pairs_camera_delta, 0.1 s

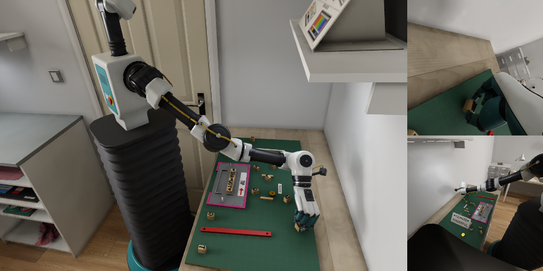R 339 313 879, -24 87 42, 28 48 -83, 11, tips 15 28 125, 15 65 126, 6 44 74, -10 40 66, -22 40 59. Base. Camera 789, -9 -85 -52

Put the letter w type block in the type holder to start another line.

position x=+0 y=+0 z=+0 grip=-11 thumb thumb_x=+1 thumb_y=+9 thumb_z=-3 index index_x=+1 index_y=-10 index_z=-3 middle middle_x=+0 middle_y=+0 middle_z=-3 ring ring_x=+0 ring_y=+0 ring_z=-3 little little_x=+1 little_y=+0 little_z=-3
